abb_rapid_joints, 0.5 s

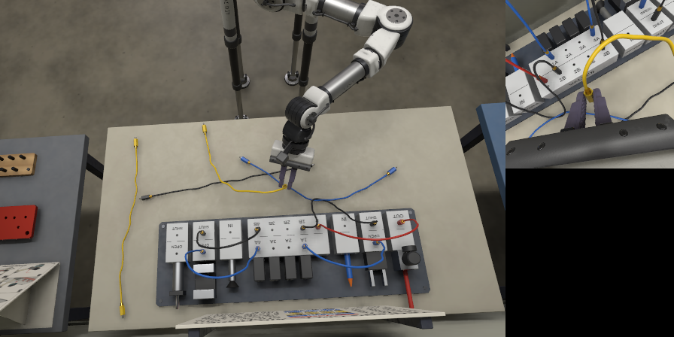R joints -64 92 87 117 109 62 -40, 800 -1 142, 57 -19 -80, -31 -95 0, 14. Torso joints 615. Base. Camera 1089 -66 1110, -33 -3 -94, 5 100 -4
MoveAbsJ [-64.0,92.3,87.3,117.0,109.4,61.9,-40.4], vmax, fine, tool0;
g_MoveTo 13.6;
Set_torso [615.0];
Set_base [0.0,0.0,0.0];

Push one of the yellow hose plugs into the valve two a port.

MoveAbsJ [-53.1,85.7,90.7,102.2,133.0,56.8,-54.8], vmax, fine, tool0;
g_MoveTo 0.1;
Set_base [-0.1,0.0,0.0];
